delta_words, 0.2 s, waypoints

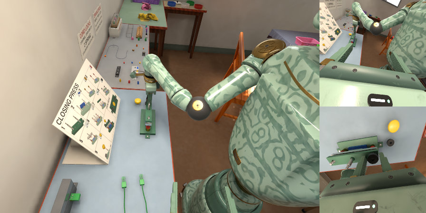R 6 619 691, 0 100 0, -11 0 99, 38. L 139 424 160, 10 18 98, 99 -10 -9, 110. Base. Camera 738, 7 70 72, 100 -10 0

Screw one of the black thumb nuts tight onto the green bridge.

R up 1 ccw 35 open 1 L down 1 away 1 tipaway 0 B500500500
